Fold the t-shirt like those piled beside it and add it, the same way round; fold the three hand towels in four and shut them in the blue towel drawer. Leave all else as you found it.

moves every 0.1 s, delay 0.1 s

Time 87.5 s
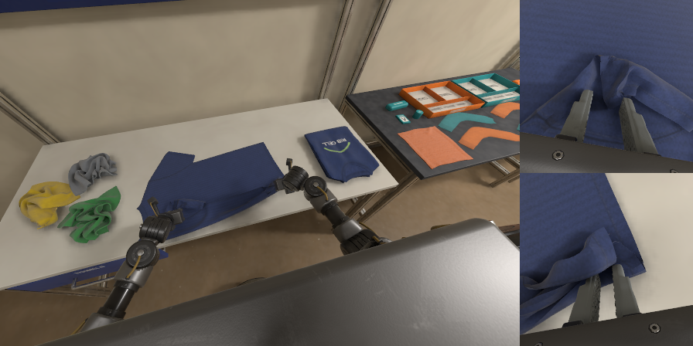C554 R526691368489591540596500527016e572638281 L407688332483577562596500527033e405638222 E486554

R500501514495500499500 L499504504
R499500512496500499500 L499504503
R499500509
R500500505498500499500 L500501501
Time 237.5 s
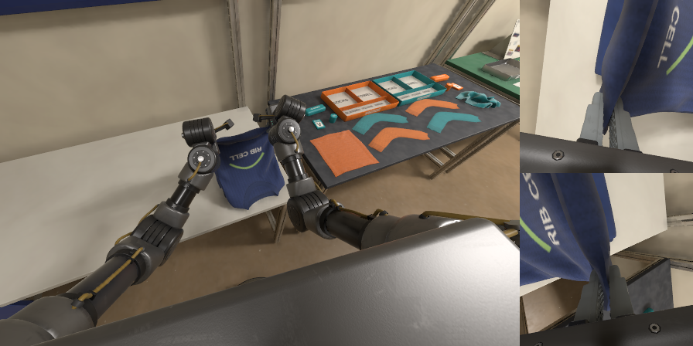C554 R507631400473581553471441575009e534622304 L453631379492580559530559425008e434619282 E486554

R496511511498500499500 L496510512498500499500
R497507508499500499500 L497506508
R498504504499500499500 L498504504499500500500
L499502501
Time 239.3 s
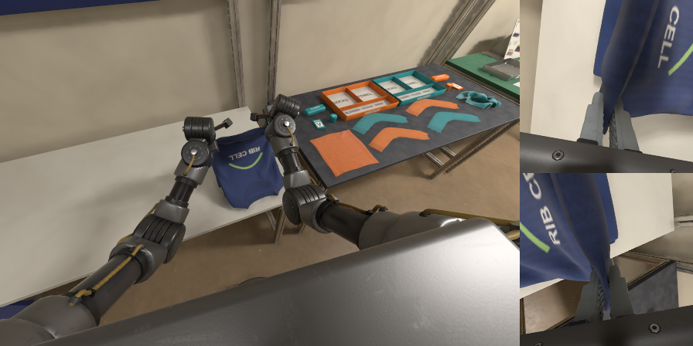C554 R505635405474583550469444577009e531618308 L451635383492582557530556423008e436618283 E486554

Le491498501
Le491497503
Le491496504
Le492494506
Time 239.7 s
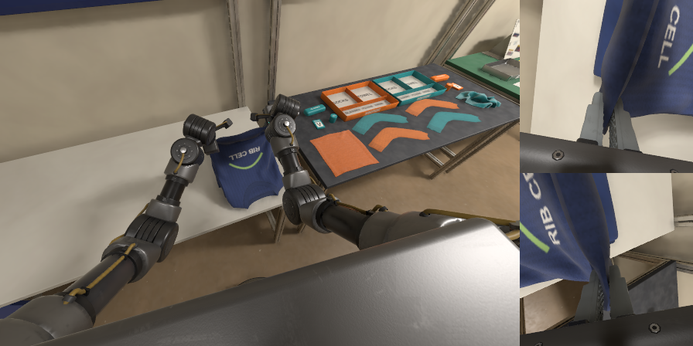C554 R505635405474583550469444577009e530618307 L451635384492582557530556423008e431617284 E486554

Le492492507
Le491490509
Le491488510
Le490486512
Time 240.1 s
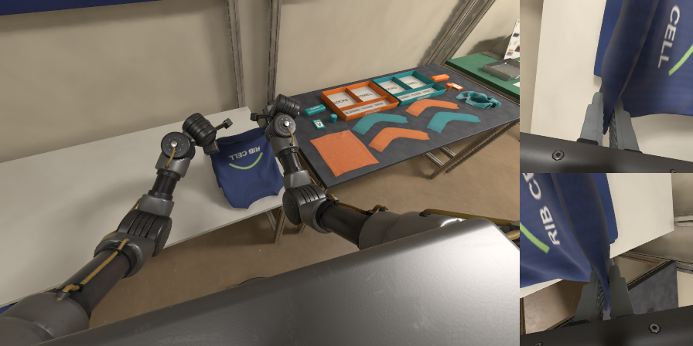C554 R505635405474583550469444577009e531618307 L451636384492582557530556423008e427615286 E486554

Le489484513
Le487482514
Le486479515
Le485476516
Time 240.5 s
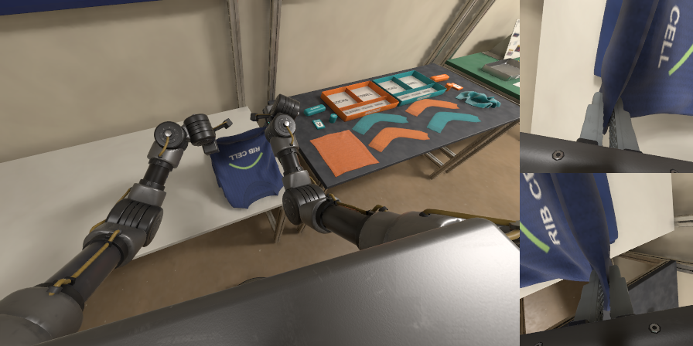C554 R505636405474583550469444577009e531618307 L451636383492582557530557423008e423609291 E486554

Le483473516
Le482471516
Le483470515
R501498498 L500498498
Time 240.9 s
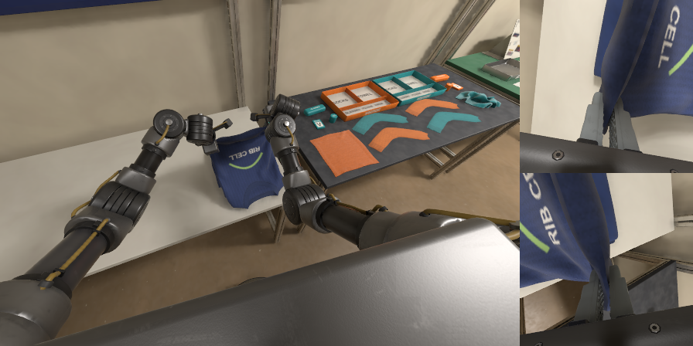C554 R505635405474583550469444577009e531618307 L451636384492582557530557423008e416599297 E486554

R501496496 L501496496500500500500
R503494492502500501500 L503494491502500500500
R504492487503500501500 L505492487503500501500
R506489482504500502500 L506489483504500502500e502507496
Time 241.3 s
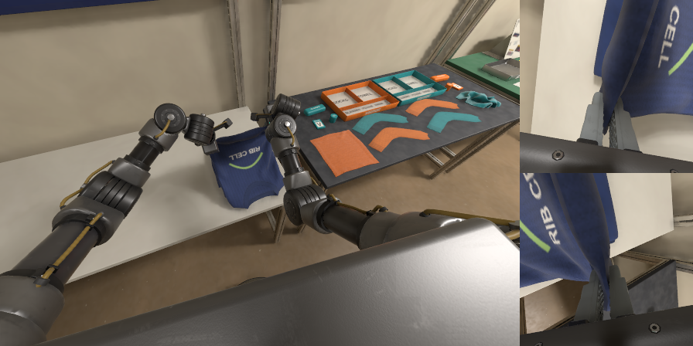C554 R506634403474582551470443576009e531619307 L452634382492581558530557424008e414595298 E486554

R506486480504500502500 L509484482505500502500e503502500
R506488483504500502500 L513483486505501501500e491477511
R505491486503500501500 L508489487503501501500e478451519
R505492489503500501500 L500494488501500502500e477444520
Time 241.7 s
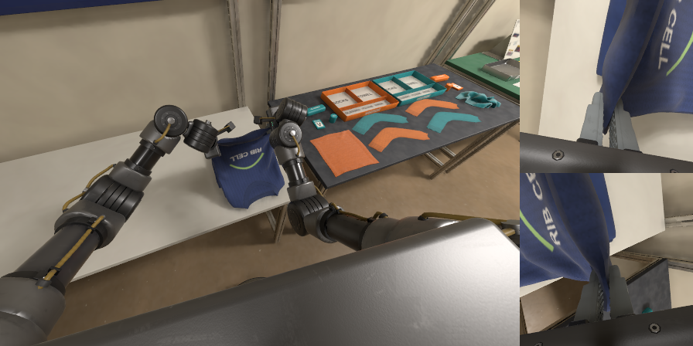C554 R508630397472578555471438573009e535624302 L455629376491577563529563428008e413595299 E486554

R504493488503500501500 L498496486501499501500e485456514
R505490484504500502500 L504491483503500501500e494457513
R507487480504500502500 L507487480504500502500e501448515
R509485477505500502500 L509485477504500502500e508439516
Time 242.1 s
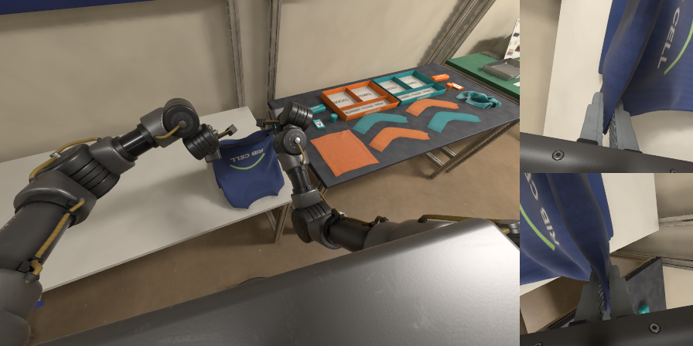C554 R510626391471575559472434570009e538628297 L456626370490574566528566430008e407576304 E486554

R510486476505500502500e521511490 L509485475503500502500e516437515
R511486475504500502500e524510491 L510485474503500502500e525437513
R511485473503500502500 L510485472503500502500e534438510
R511485472503500501500 L511485472503500502500e543441507
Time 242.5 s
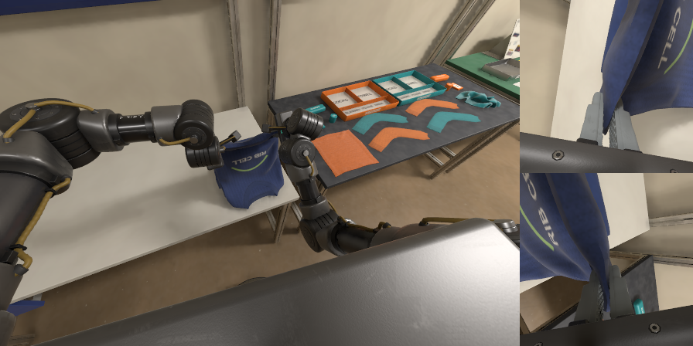C554 R513621382469571564474429566009e545632293 L460621361488570570526571434008e411553310 E486554

R511485472503500501500 L511485471503500502500e548446503
R510486474503500501500 L511485473503500502500e549452499
R509488477503500502500 L509488477502500502500e546463496
R506492484503500502500 L506492485502499502500e539474495
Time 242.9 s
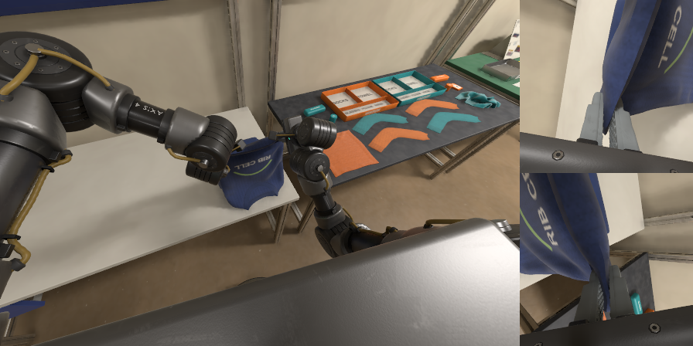C554 R517616372468568567475426563009e557635290 L464616351487566574525574438008e428532312 E486554

R503494491503500502500 L503495491502500501500e530484495
R500499497 L501499496502500501500e519491497
R500503499 L500502498501500500500e513494498
R499506500 L500506499e510498499
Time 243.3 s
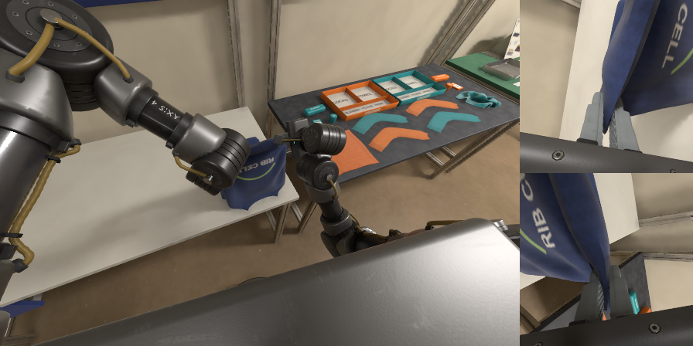C554 R519613367467564569477424560008e559636288 L465613346485564575524576440008e439524310 E486554

R500507500 L501508500e509498499
R499510503 L499510503
R498512506499500499500 L498511506499500500500
R496515511 L495515510498500499500
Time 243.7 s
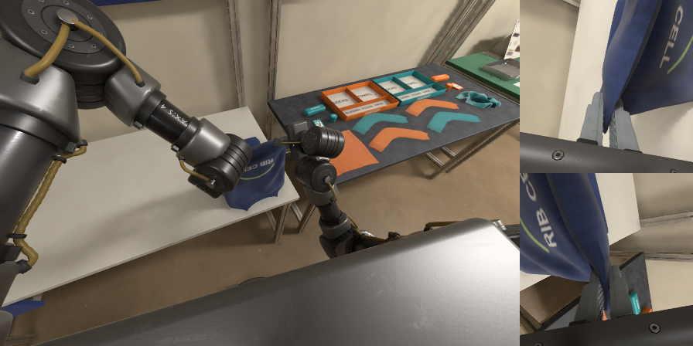C554 R519616368467564569476424560008e558637285 L465616347485564575524576440008e442524310 E486554

R494517514498500499500 L494517514
R493518515 L493518516498501499500
R493517516498501499500 L494517516498501499500e477519504
R494516516498501499500 L493516515497500499500e474519503
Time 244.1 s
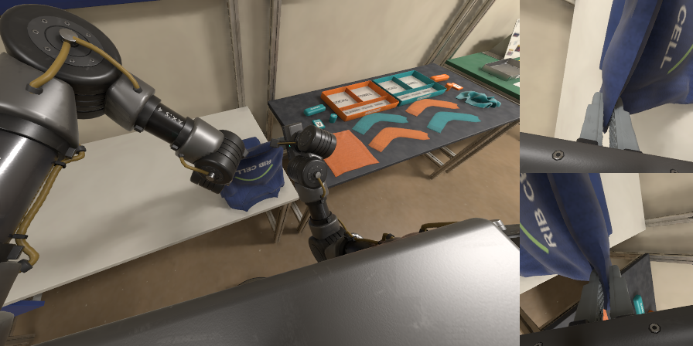C554 R517622372467566567475425562008e549637283 L463622351486566574524575438008e436529311 E486554

R495516516497501498500 L494515515497500498500e476514501
R494516515496500498500 L494515516496500498500
R494515516496500498500 L494515517496501498500
R494515516496500499500 L494516516496500499500
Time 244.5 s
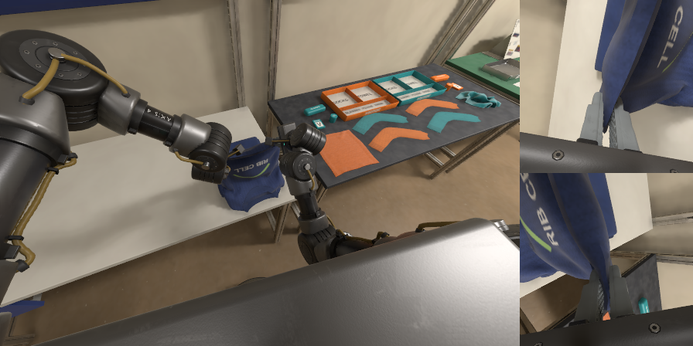C554 R515629379469570565474429565009e542635285 L461628358487569571526571435008e427535312 E486554

R494515517496500499500 L493515516497500498500e482516500
R494515516496500498500 L493515516496500498500e479520499
R493514516495500498500 L493514516495501498500e480518499
R494515515495501498500 L494515516494501498500e486514498
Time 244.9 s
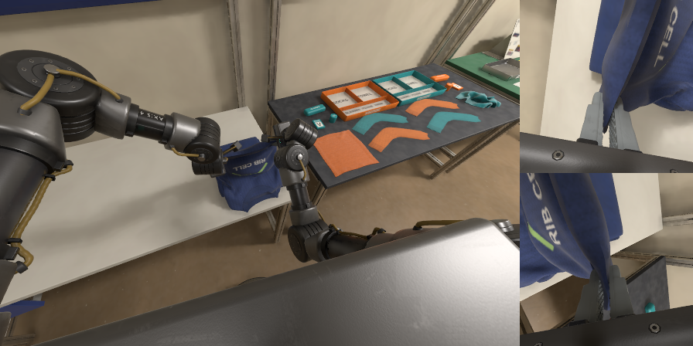C554 R512635385470574560473433569009e534632288 L458635364488573567527567431008e420541312 E486554

R495514516494501498500 L494514515494500497500e490510499
R495515515494500498500 L495515515494500497500e495508499
R494513516494500497500 L494514515494500497500
R494514515494500497500 L494514515494500498500
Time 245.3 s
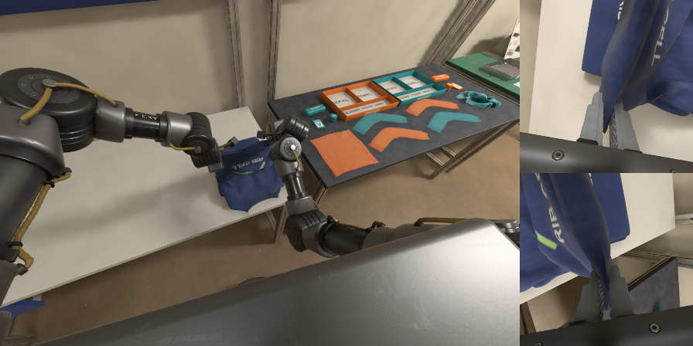C554 R510641392473579555471439574009e532628294 L456641370491579561529561426008e416546312 E486554

R494513515494500497500 L493513515494500497500
R494514515493500498500 L494513515493500497500
R494513514494500498500 L494513514494500497500
R495511512495500498500 L496511512495500498500
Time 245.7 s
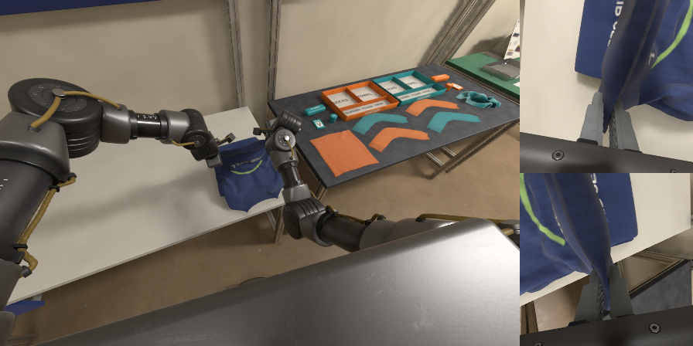C554 R507646397476584548469447579009e530623300 L453646376494584554531553421008e416550312 E486554

R497508509496501499500 L496508510496500499500
R498505507497501499500 L498506506497500499500
R499503504498500499500 L499503503498500499500
L500501501
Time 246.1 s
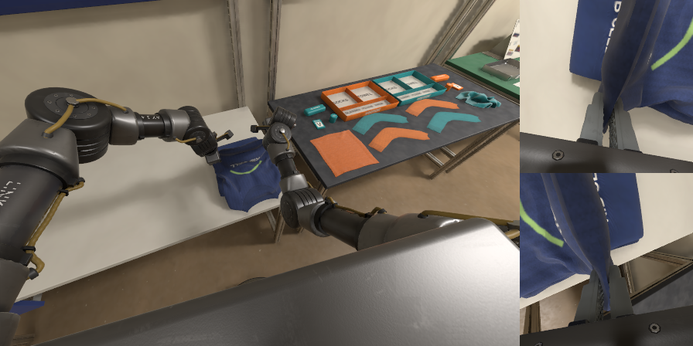C554 R506650402478588543468452582008e529619305 L452650380495587549532548418008e418553312 E486554

hold
L500500500
R500500500
hold
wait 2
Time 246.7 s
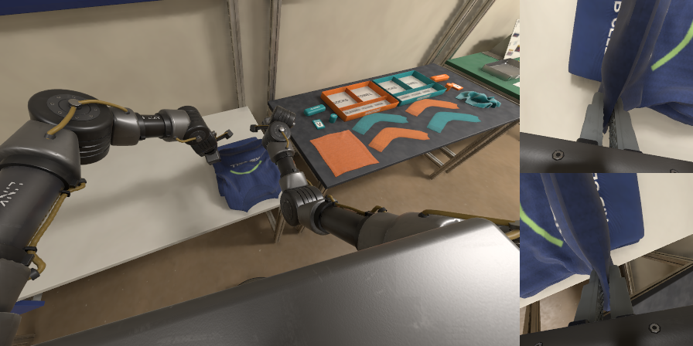C554 R506650402478588542467453582008e529618306 L452650381496587548533547418008e418554312 E486554

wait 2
R500500499 L500500499
R500500498 L500500498 B501500500
R500500497 L500500497 B503500500
R501500496 L500500496 B504500499
R501500495 L500500495 B505500499
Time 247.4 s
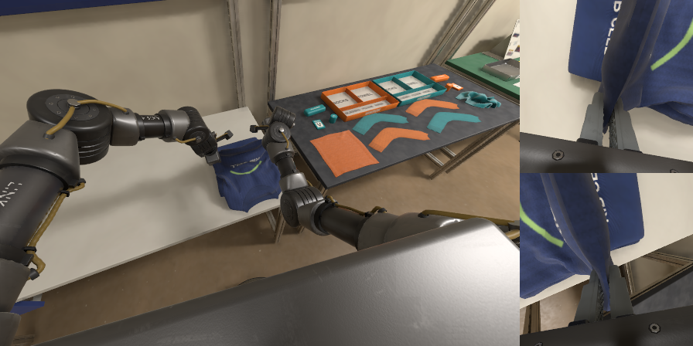C554 R505650402478588542468453582008e529619306 L452650380496587549533547418008e418554312 E486554

R502500494 L501500494 B506500499
R501499493 L502499492 B507500499
R501500492499500500500 L501500491 B507500499
R501500491 L501500490 B508500499
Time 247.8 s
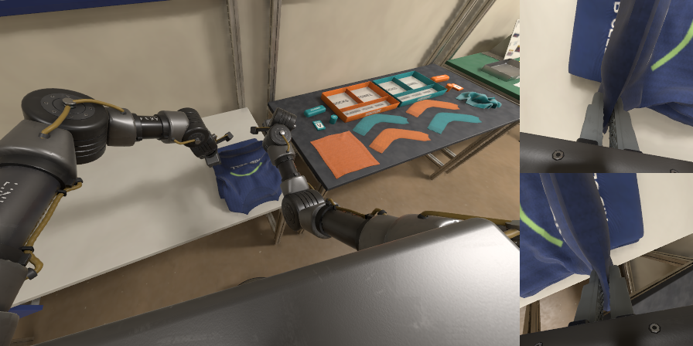C554 R506650399478588542467453582008e530621304 L452650378496587549533547418008e417553311 E486554

R501500490 L501500489 B510500499
R501500489 L502500489 B511500499
R502501488 L502500488e497494500 B511500499
R502501487 L502500487 B512500498
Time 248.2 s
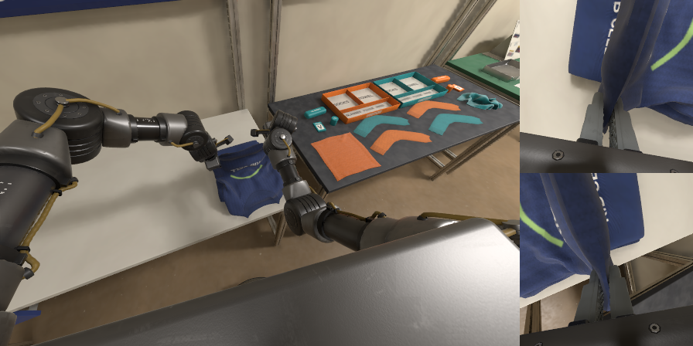C554 R506650395478588542467453582008e532623301 L453651374496587549533547418008e415553311 E486554

R502499486500499500500 L502499485 B513500498
R502499485 L502500484499499500500 B514500498
R502500485 L502500484 B514500498
R501501484 L501501484 B515500498
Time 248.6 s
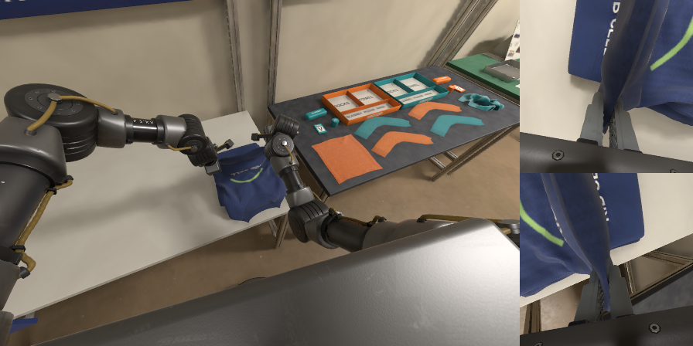C554 R507650390478588542467453582008e535626298 L453650368496587548533547418008e413551310 E486554

R501501484 L501501483 B515500498
R501500483 L502500482 B516500498
R502500482 L503499481 B517500498
R502499482500499500500 L503499481 B517500498
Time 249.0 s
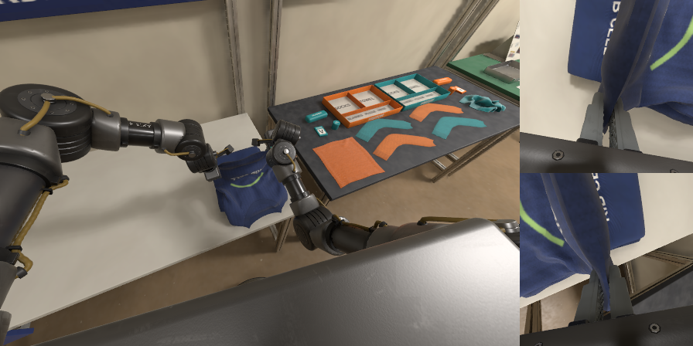C554 R508650383478588542467453582008e539630294 L454650361495587548533547418008e412551310 E486554

R502500482e512506493 L502500481500499500500e500497500 B517500498
R503500482 L503501480 B517500497
R502500481 L503500480 B518500497
R502500481 L503500480499500500500 B518500498
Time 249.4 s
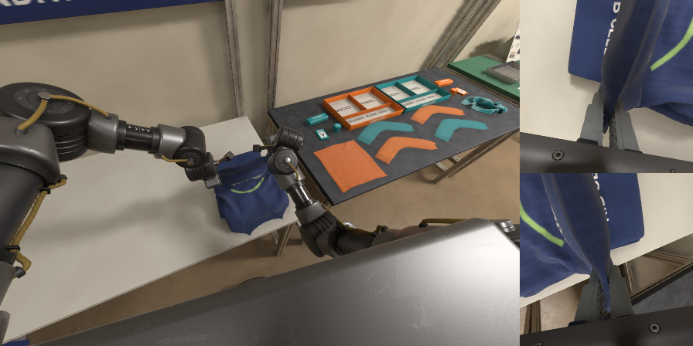C554 R509650376477588542466453581008e544633290 L455650354495587548534547419008e411550309 E486554

R502500481499499500500 L502500480 B518500498
R502501481 L501500480499499500500 B518500498
R502500481 L502500480 B518500497
R502500481 L503500480 B518500498
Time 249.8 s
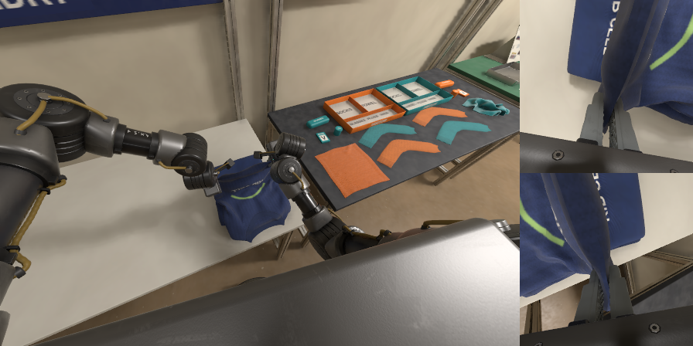C554 R509650369477588541465453581008e551635287 L456650346495588548535547419008e411551309 E486554

R502500481 L503500480e505498502 B518500498
R502500482500499500500 L503500480 B517500498
R502500482 L502500481500499500500 B517500497
R502499482 L503500481 B516500497
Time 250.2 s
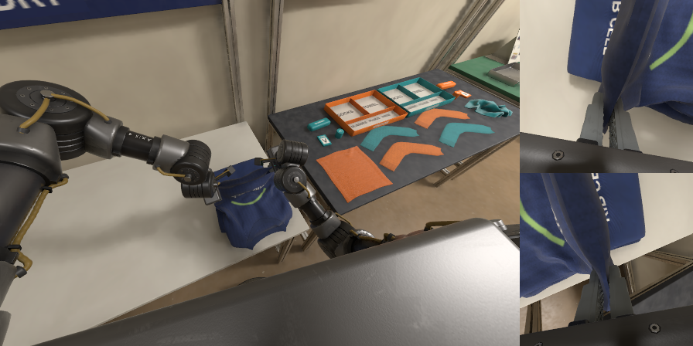C554 R510650361477588541464453581008e557637285 L457650338495588548535547419008e412550310 E486554

R502500482 L502500481 B516500498
R502500483 L502500482 B516500498
R501500484e513499495 L502500482 B516500498
R501500485499499500500e513499495 L502500484 B515500498
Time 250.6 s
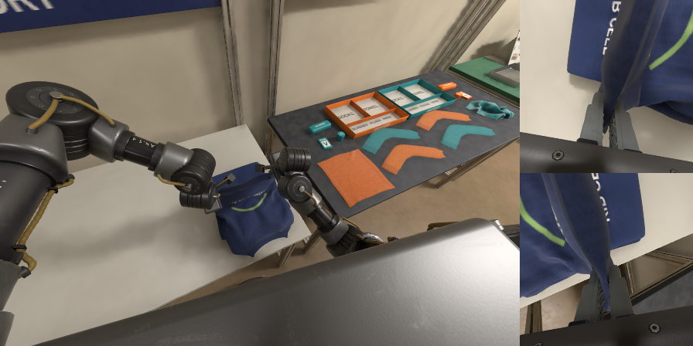C554 R511650355477588541464453581008e564638283 L458650331494587548536547419008e415550311 E486554

R501500485e512499495 L502500485500499500500 B514500498
R502500485e513500496 L502500485 B513500498
R502500486e512500496 L502500486 B512500499
R502500487500499500500e511500497 L502500486 B511500499
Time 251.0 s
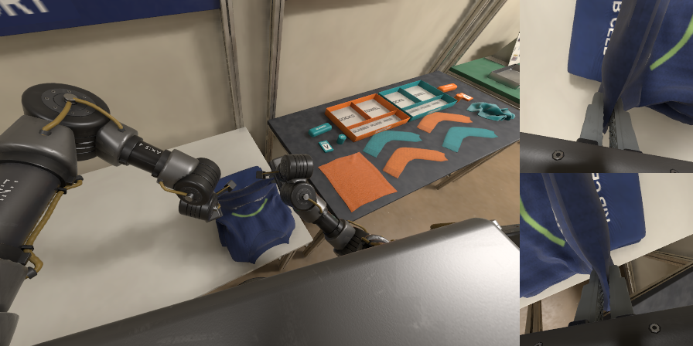C554 R511650349476588541464453581008e569638281 L459650325494587548537547420008e418552311 E486554

R501500488e510500497 L501500487 B511500499
R501500490e509500497 L501500488 B510500499
R501500490e508500498 L502500489 B509500499
R501500492e507500498 L502500491499499500500 B508500499
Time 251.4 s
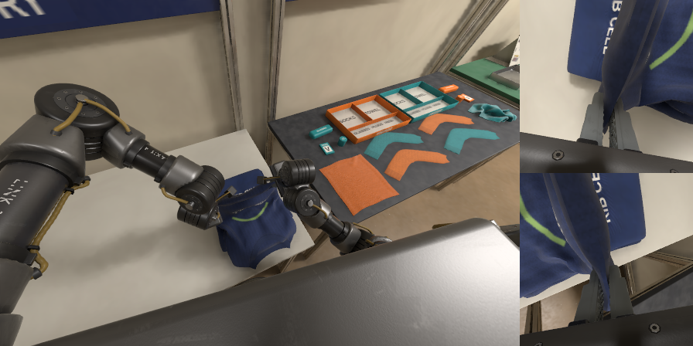C554 R512651345476588540463453580008e573638280 L459650321494587548537547420008e422552312 E486554

R501499492e506500499 L502500492 B507500499
R501499493e506499498 L501499493 B506500499
R501500494e505500499 L500500494 B505500499
R500500495e503500499 L500500495 B504500499
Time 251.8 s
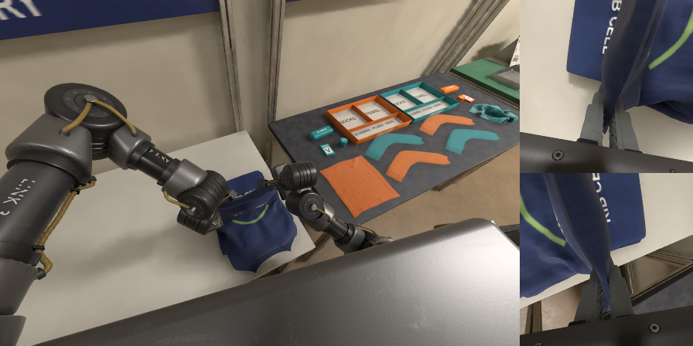C554 R512650342476588540463453580008e575638279 L460650318493588548537546420008e425552313 E486554

Re502500499 L500500496 B503500500
R499500498 L500499497
hold
hold
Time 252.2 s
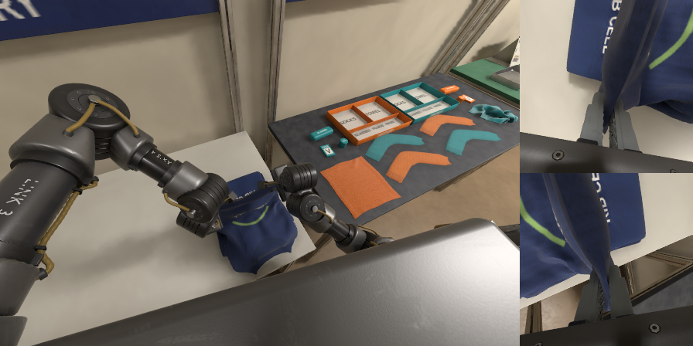C554 R512651341476588540463453580008e576638279 L460650316493588548537546420008e426552313 E486554

R500499499 L500500499
hold
hold
hold
hold
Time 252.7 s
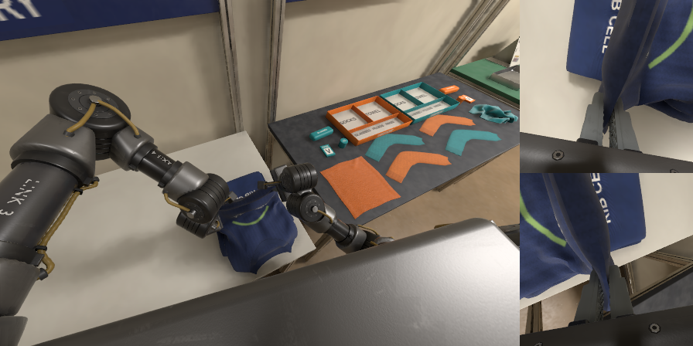C554 R512650341476588540463453580008e576638279 L460651316493588548537546420008e426552313 E486554

R499501501 L499501501499500500500
R498502503499500499500 L499502504498500500500
R497505507497500498500 L497504508497500500500
R496506511496500497500 L496506511495499500500
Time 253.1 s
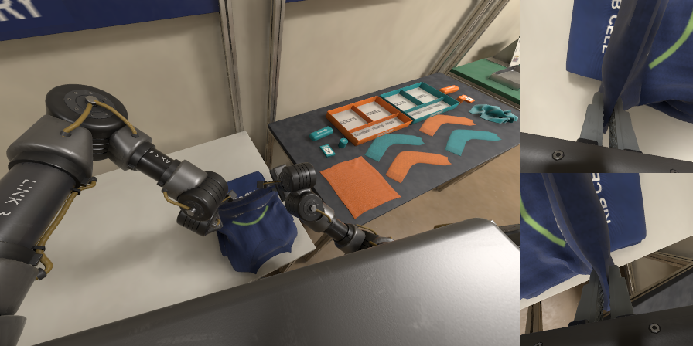C554 R512651342477589540463454581008e576638280 L459651318493588546537545419008e425553313 E486554

R494509516495501497500 L494509515493499499500
R493511519494501496500 L493511519492499499500
R492513520493501496500 L492512521491499500500
R492512520493501495500 L492512521491499500500
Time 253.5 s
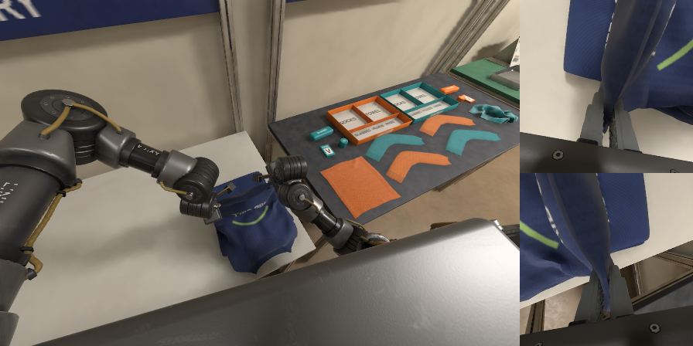C554 R510655348481592533461462584008e568638283 L457655324493592538538538416008e416554311 E486554

R492512519493501495500 L492512520491499500500
R493512520493500495500 L492512519491499500500
R492512520493500496500 L492512519491499500500
R492512519494501496500 L491512519491499500500e501502500
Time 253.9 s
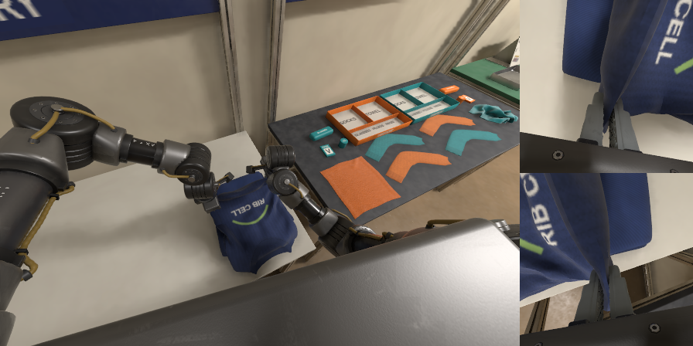C554 R506660356487596524459473587008e558636289 L454660331492596526539527412008e411556310 E486554

R492512519494501496500 L490512519492499499500e501503500
R492512520493501495500 L491512519492499498500
R492512520492500496500 L491512519492499497500
R491512520492500496500 L491513520491500496500
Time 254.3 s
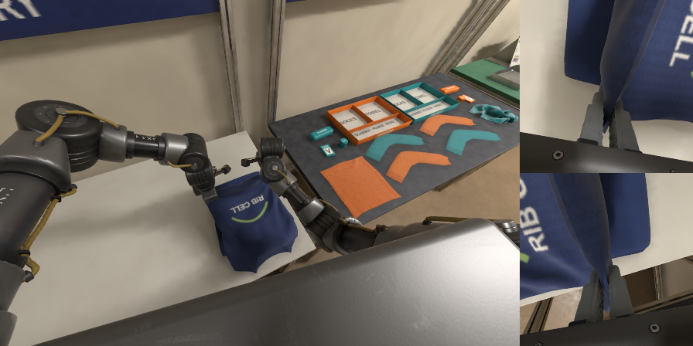C554 R503665363493599515459484590008e548632295 L450664339493599515541517410008e411558310 E486554

R491512519492500496500 L491513519492500496500
R491512518492500496500 L491512518492500496500
R493511517492500496500 L493511516492500496500
R494510515492500496500 L493511515491500496500
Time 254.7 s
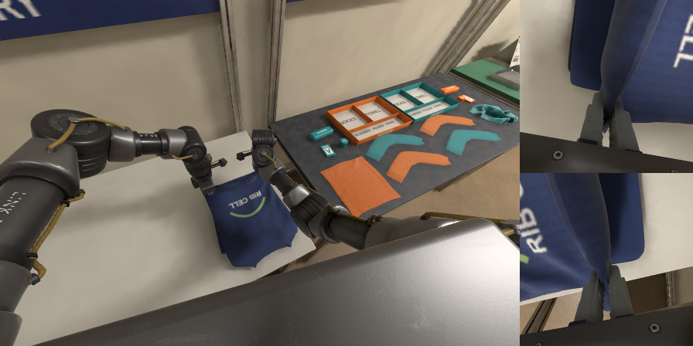C554 R500670370498600504458496591008e537625302 L447669346498600504542504409008e413562310 E486554

R495508513491500496500 L494509513490500496500
R495507510490500495500 L495508510489500496500
R496505509489500495500 L496506508489500495500
R497504507488500494500 L496507505488500495500
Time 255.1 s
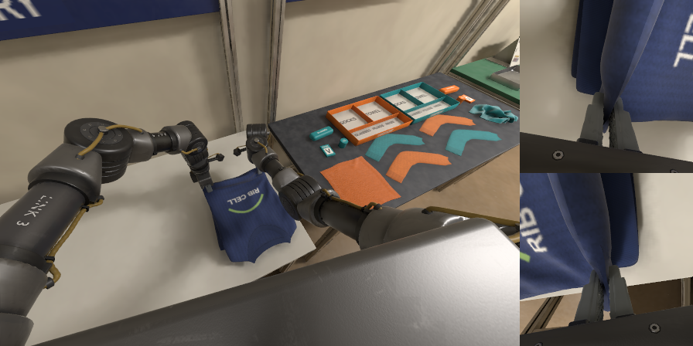C554 R498673375505599491458510590008e528615311 L445673351504599490541489410008e420567310 E486554

R500503507489501495500 L496506503489499496500
R499502503491500496500 L500502504492500497500
R499501501494500498500e499461524 L501499503495500498500
R498500498496500499500e507481513
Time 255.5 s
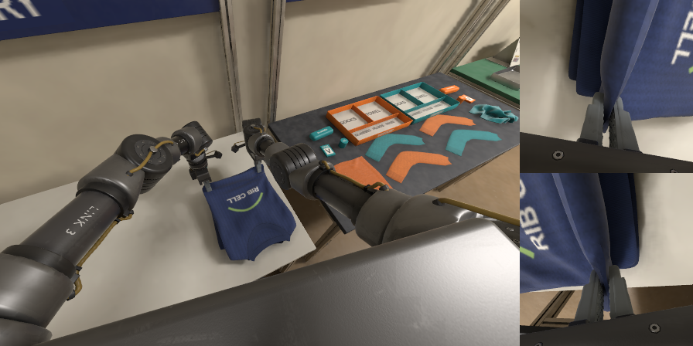C554 R497674377511597477460525588008e521595323 L444675352510597477540475412008e436577309 E486554

R500500498e508495505 L500499499499500499500
Re505498502
hold
hold
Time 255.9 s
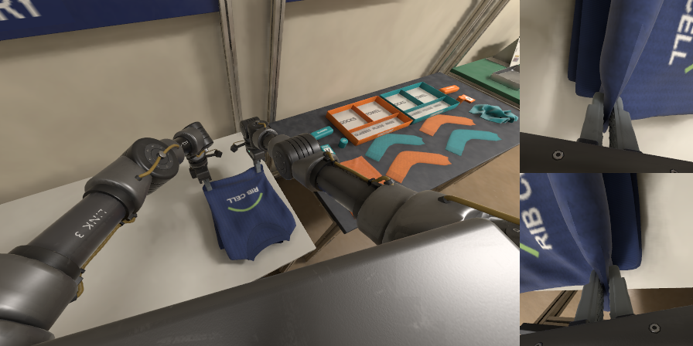C554 R497674377511596475460527587008e522590327 L444674353511596476540474412008e439578309 E486554

hold
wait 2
Re499494501
hold
hold
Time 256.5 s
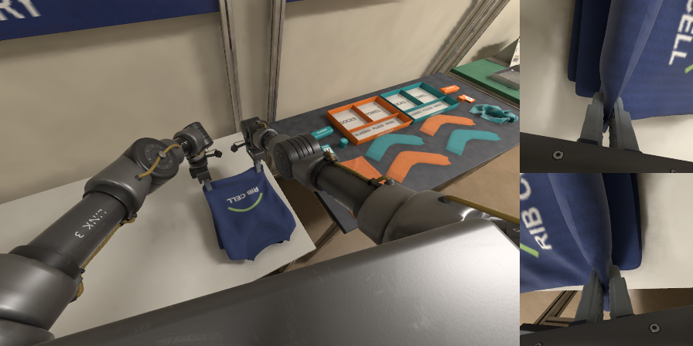C554 R497674377511596475460527587008e523590327 L444674353511596476540474412008e438578309 E486554

hold
R501504499501500500500 L500504499
R501508499502500500538 L500507499501500500538
R501510499 L500509499502500501500
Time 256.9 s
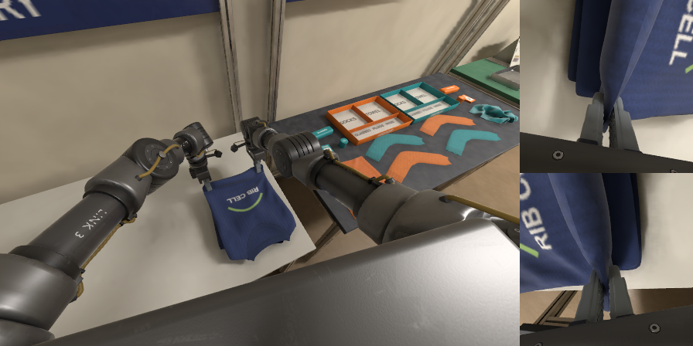C554 R497675377511596475460527588008e522589328 L444675353511596476540474412008e439579309 E486554

R500507501502500501500 L500507500502500501500
R499505501503500501500e505518492 L500505501503500501500
R499503502504500502500e508530486 L500502502504500501500
R499501503504500502500 L498500503505500502500
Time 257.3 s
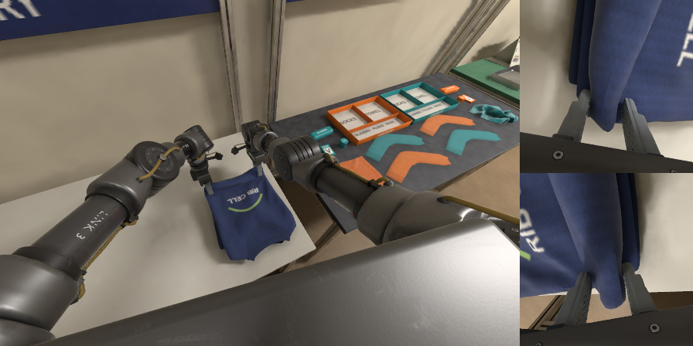C554 R497678377510597478460524588043e523593326 L444678353510597479540477412043e438580308 E486554

R498499505505500503500 L497499505505500503500
R497498507506500503500 L496498507506500503500
R496499508506500503500 L497498509506500503500
R496498509506500503500 L496497509506500503500
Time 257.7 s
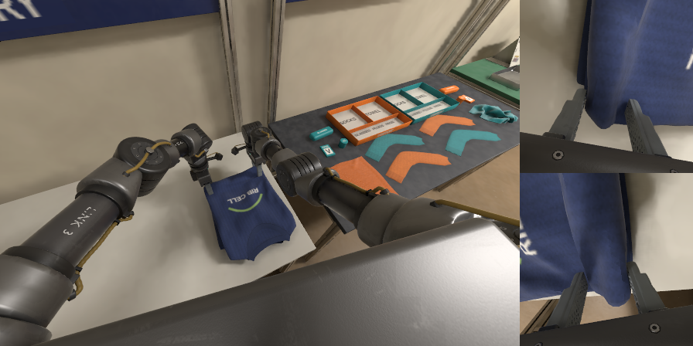C554 R496678379507599485459517590046e526602321 L443678354507599485541484410046e434578309 E486554

R495498509506500503500 L496498509506500502500
R496499510507500503500 L495499510506500502500
R495500512507500503500 L495500512507500503500
R494500512507500503500 L495500512507500503500
